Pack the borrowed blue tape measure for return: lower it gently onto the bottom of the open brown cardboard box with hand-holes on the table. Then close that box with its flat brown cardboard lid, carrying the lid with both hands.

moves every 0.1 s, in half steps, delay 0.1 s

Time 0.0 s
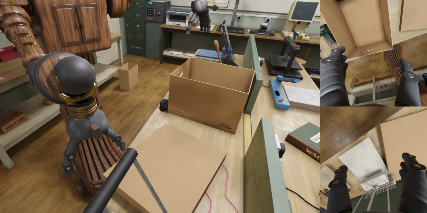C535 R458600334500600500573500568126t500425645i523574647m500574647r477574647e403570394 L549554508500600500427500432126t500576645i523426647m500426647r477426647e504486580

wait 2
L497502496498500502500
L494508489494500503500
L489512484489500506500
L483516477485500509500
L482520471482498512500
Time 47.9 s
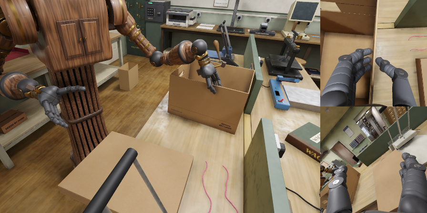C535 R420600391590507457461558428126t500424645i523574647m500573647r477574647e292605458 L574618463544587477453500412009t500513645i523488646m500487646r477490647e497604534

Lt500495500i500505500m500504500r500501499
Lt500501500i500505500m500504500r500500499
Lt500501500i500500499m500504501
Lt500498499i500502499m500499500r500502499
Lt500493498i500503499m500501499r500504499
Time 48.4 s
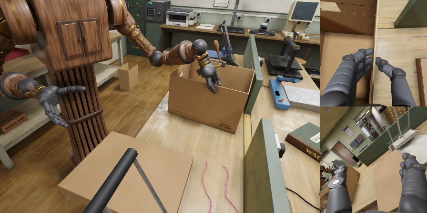C535 R419600391590507457461558428126t500424645i523574647m500573647r477574647e292605458 L574618463544587477453500412002t500512646i523491647m500492647r477491647e497604534

Lt500489496i500505499m500502498r500506498
Lt500487495i500507498m500505498r500507498
Lt500489495i500507497r500507497
L498498500
L489496496500502500500
L478496490500506500500
L464494484500510500500
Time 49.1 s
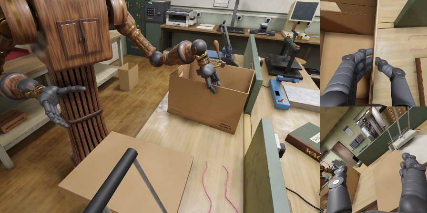C535 R420600391590507457461558428126t500424645i523574647m500573647r477574647e292605458 L573618462544587476452500412000t500509645i523492647m500491646r477492647e497604534

L453494480500510500500
L446494472500512500500
L444496464500512500500
L447498455500510500500
L449498449498508500500
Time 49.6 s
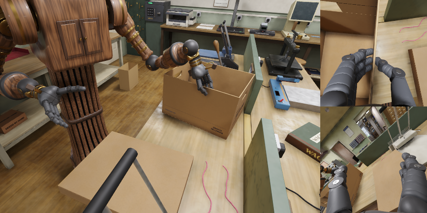C535 R420600391590507457461558428126t500424645i523574647m500573647r477574647e292605458 L560617455541587472443500418000t500509645i523492647m500491646r477492647e491609530

L458496441498506500500
L467494435
L480494430
L492496428500496500500
L503498432500494500500
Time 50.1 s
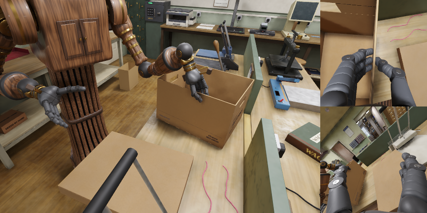C535 R420600391590507457461558428126t500424645i523574647m500573647r477574647e292605458 L551617438540587470441500419000t500509645i523492647m500491646r477492647e481613511

L509498439500492498500
L514496446500492498500
L516496454500494500500
L515496462500494500500
L514498467500494500500
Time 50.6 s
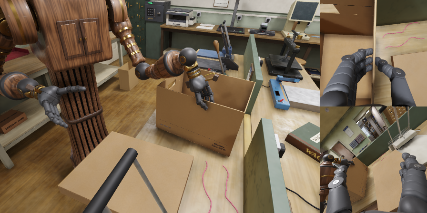C535 R420600391590507457461558428126t500424645i523574647m500573647r477574647e292605458 L555617422542587474447500415000t500509645i523491647m500491646r477492647e479608494

L511498473500494500500
L508496480
L504496489
L502496498
hold
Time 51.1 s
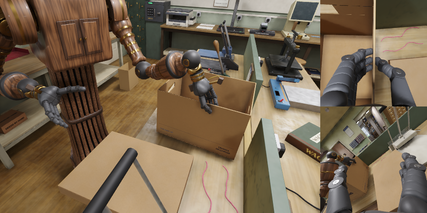C535 R420600391590507457461558428126t500424645i523574647m500573647r477574647e292605458 L558617417543587475450500414000t500509645i523491647m500491646r477493646e480604488

hold
L503498504500506500500
L507498505500510500500
L511498506500512500500
L511500506500512500500i500509497r500503499
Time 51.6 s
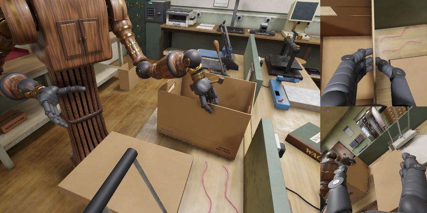C535 R419600391590507457461558428126t500424645i523574647m500573647r477574647e292605458 L558617417542587473446500416000t500510645i523490647m500492646r477494646e481604489

L507500505500508500500
hold
hold
hold
Lt500491496i500508497m500503499r500501500
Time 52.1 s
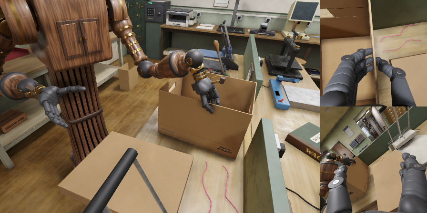C535 R420600391590507457461558428126t500424645i523574647m500573647r477574647e292605458 L560617418541587471442500418000t500510645i523490648m500492646r477495646e482604490

Lt500497499i500503499m500501500
Lt500501500i500499500m500499500r500499500
Lt500502500i500498500m500498500r500498500
L500498500t500503500i500496500m500496500r500496500
Lt500504499i500495500m500495500r500495500
Lt500511499i500490499m500488500r500487500
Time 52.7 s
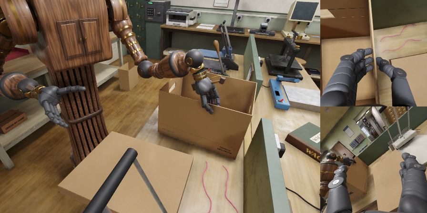C535 R420600391590507457461558428126t500424645i523574647m500573647r477574647e292605458 L560617418541587471442500419005t500513646i523488648m500490646r477493646e483604490

Lt500518499i500484499m500483500r500480500
Lt500524499i500479499m500475500r500473500
Lt500527500i500475500m500477501r500471501
Lt500529500i500473500m500472501r500472501
Lt500529500i500471500m500474500r500474500
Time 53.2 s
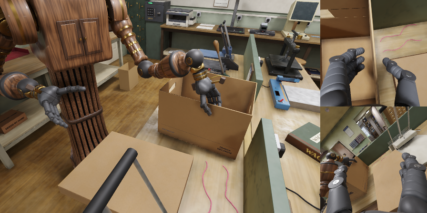C535 R420600391590507457461558428126t500424645i523574647m500573647r477574647e292605458 L560617418540587471442500419052t500535645i523466647m500466647r477466647e483604490

Lt500530499i500471499m500468499r500474499
Lt500522500i500478499m500480499r500478499
hold
Li500494499m500494499r500492499
Lt500505499i500498500r500497500
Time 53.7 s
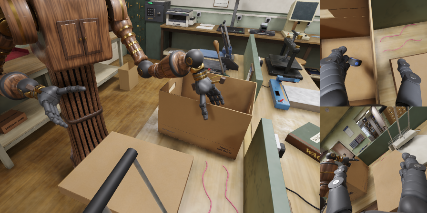C535 R420600391590507457461558428126t500424645i523574647m500573647r477574647e292605458 L560617418540587471442500419123t500571646i523428647m500431647r477429647e483604490

Lt500503499
hold
hold
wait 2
R502502498 L500494500
R515510481501496504500 L500472500
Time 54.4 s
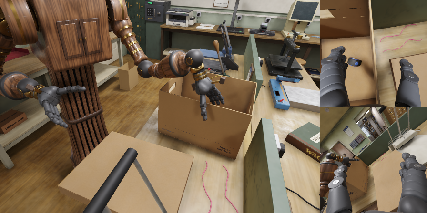C535 R420600391590507457461558428126t500424645i523574647m500573647r477574647e292605458 L560617418540587471442500419126t500575645i523426647m500426646r477426647e483604490

R531520459503492507500 L500444498
R549524438504488509500 L493420493496502499500
R561522423504484511500 L481408487489504498500
R569502415504478509500 L457410478477510496500
R571482413502472508500 L432424472465514497500
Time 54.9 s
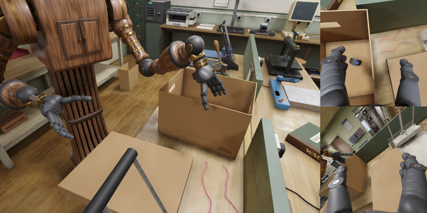C535 R430605379593514465464557426126t500424645i523574647m500573647r477574647e302612441 L558601416541585467441497420126t500575645i523426647m500426646r477426647e485600487

R567460414497470507500 L407454473462514505500
R559444415495468505500 L393484476462514515500
R549438417493466505500 L392504480465514521500
R541438417491466506500 L396512488470514524500
R529444419489464506500 L401512495475512527500
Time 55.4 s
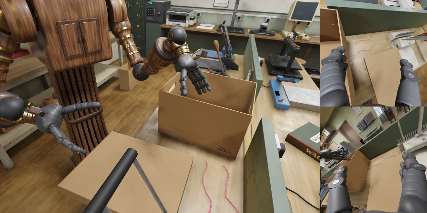C535 R447594356598519493483553417126t500424645i523574647m500573647r477574647e325612408 L533590409529571436433468433126t500576645i523426647m500426646r477426647e474609491

R519454421487460507500 L406512500479510527500
R513468428487458509500 L409510503479510527500
R506492446490458512500 L412504507479510528500
R501514461492456514500 L412500511481510528500
R498518480496454511500 L413496515481510528500
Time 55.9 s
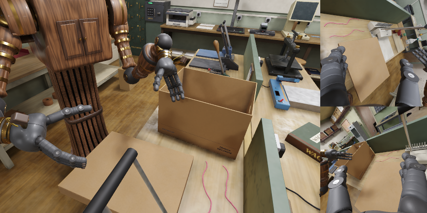C535 R452585337593527527513544411126t500424645i523574647m500573647r477574647e350600385 L507592408506560420439439449126t500576645i523426647m500426646r477426647e460618498

R493512497498456509500 L418492518481510528500
R492506510501460504500 L428488518485508525500
R490498514502466502500 L438486518488506521500
R490494514502472500500 L452488515489506516500
R492492512502478500500 L464490513492504514500
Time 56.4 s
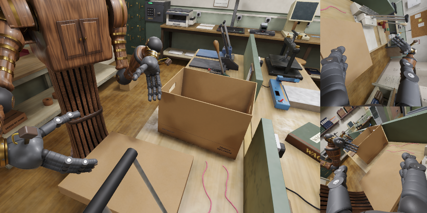C535 R450588336574531560544544422126t500424645i523574647m500573647r477574647e368586376 L486590412488546412453420464126t500575645i523426647m500426646r477426647e447622505

R495494507500488500500 L479494508496504509500
hold
R500500502500500500500 L498500500
hold
R500500500
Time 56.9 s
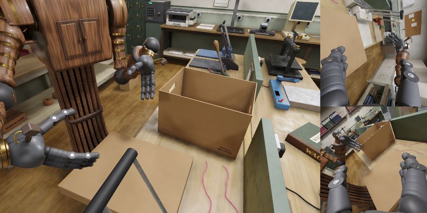C535 R449586338567530568553545428126t500424645i523574647m500573647r477574647e372582375 L481588414483542411458415468126t500575645i523426647m500426646r477426647e444623507

R500504500 L500504500
R500512500e500512500 L500512500e498512498
R500522500e500526500 L500522500e499526496
R500532500e500536500 L500530500e501536496
R500538500e500540500 L500538500e498540500
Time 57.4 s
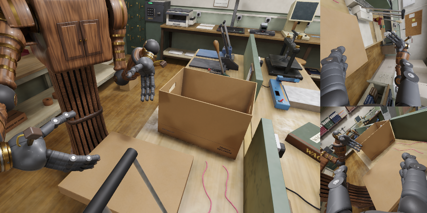C535 R449590338567530567553545428126t500424645i523574647m500573647r477574647e372585375 L481591414483542411457415468126t500575645i523426647m500426646r477426647e444626507

R500548500e500542500 L500548500e495542505
R498550500e500542502 L500550502e493542507
R498544502e500540500 L500544502e497540505
R500536502e500538500 L500536500e498538498
R500536500e500538500 L500536500e498538498
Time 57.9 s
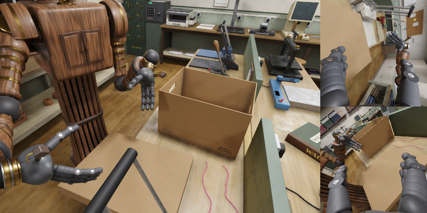C535 R449602338567530568553545428126t500424645i523574647m500573647r477574647e372596375 L481604414483542411458415468126t500575645i523426647m500426646r477426647e443637508

R500536500e500538500 L500536500e500540498
R500538500e500540500 L500540502e498540500
R500538500e500540500 L500538502e498540500
R500536500e500538500 L500536502e500540498
R500538500e500540500 L500538500e498540498
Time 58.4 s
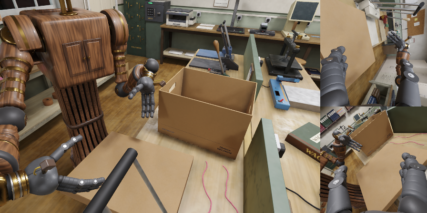C535 R449612338568530567553545428126t500424645i523574647m500573647r477574647e372607375 L481614414483542411458415468126t500575645i523426647m500426646r477426647e443648508

R498538500e500540500 L500538500e498540498
R498540502e500540500 L500540500e498540498
R500538502e500540500 L500536500e500540498
R500538500e500540500 L498538502e498540498
R500538500e500540500 L500538502e498540498
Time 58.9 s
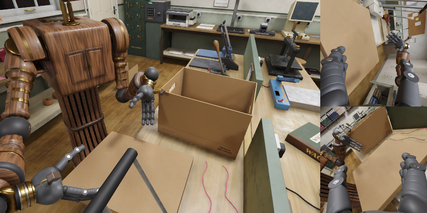C535 R449623338567530568553545428126t500424645i523574647m500573647r477574647e372618375 L481625414483542411457415468126t500575645i523426647m500426646r477426647e444659508

R500538500e500540500 L500538500e500540498
R500540500e500540500 L500540500e498540500
R500540500e500540500 L500540500e498540500
R500538502e500540500 L500538500e500540498
R500536502e500540500 L500536502e500540498
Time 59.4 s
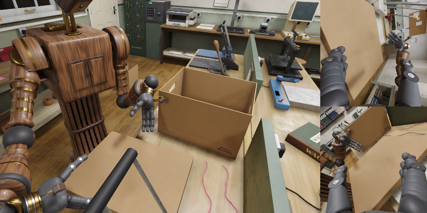C535 R449634338568530567553545428126t500424645i523574647m500573647r477574647e372628375 L481636414483542411458415468126t500575645i523426647m500426646r477426647e443670508

R498532500e500538498 L500532502e501540496
R498524500e500536498 L500524500e504536491
R500514500e500522498 L500514500e503522493
Le500508498
hold
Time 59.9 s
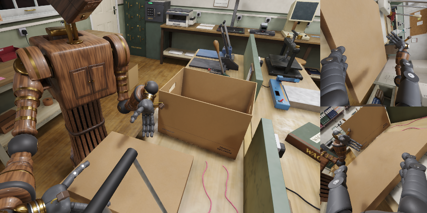C535 R449642338567530567553545428126t500424645i523574647m500573647r477574647e372638375 L481644414483542411458415468126t500575645i523426647m500426646r477426647e445679507

hold
hold
R500514502499502504500 L501516504498500498500
R499528504499506506500 L503528506495500497500
R499534506499506506500 L503534506495500497500
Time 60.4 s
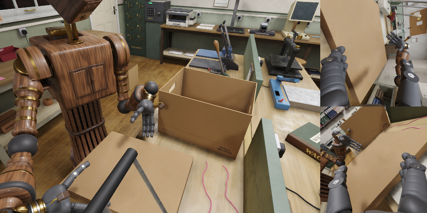C535 R449643338568531567552545427126t500424645i523574647m500573647r477574647e371638375 L481645414483541411457415469126t500575645i523426647m500426646r477426647e444679509

R499532504 L501534504496502499500
R501530504500502502500 L500532502
R500528502 L500528502
R500522502 L500522500
R500518502 L500516498
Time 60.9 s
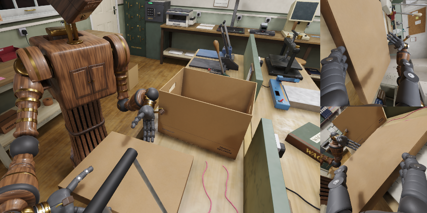C535 R449652339569533565548547425126t500424645i523574647m500573647r477574647e370642377 L481654415482539410456415472126t500575645i523426647m500426646r477426647e442681516

R501510506 L497508496
R504504509 L497502494
R504500511 L496500491
R504498511 L496498489
R502500510 L497498493
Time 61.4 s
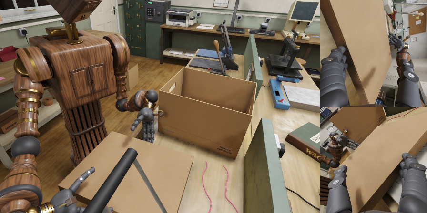C535 R450654341569533565548547425126t500424645i523574647m500574647r477574647e370644379 L481656414483539410456415472126t500575645i523426647m500426646r477426647e439681515

R502500508 L497498494
Li500502501
Rr500496502 L499498496498500500500m500502501r500502501
Rm500496502 Li500503501
Rm500495502r500495502 Lr500503501
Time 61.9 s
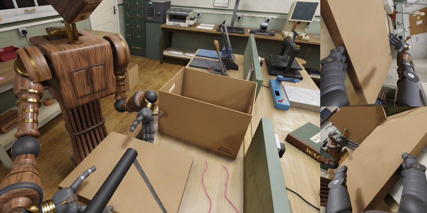C535 R450654342569534564547546425126t500424645i523574647m500577646r477577645e369645379 L480656413483540410456415471126t500576645i523424646m500424646r477424646e438680513

R503498504 Lm500503501
R503484504m500494502r500494502 L498484498i500504501
R501470504m500494502 L498468498r500503501
R499462504m500494502r500494503 L500460498i500504502m500504502r500504501
R501464504m500494502r500494503 L499462496i500504502
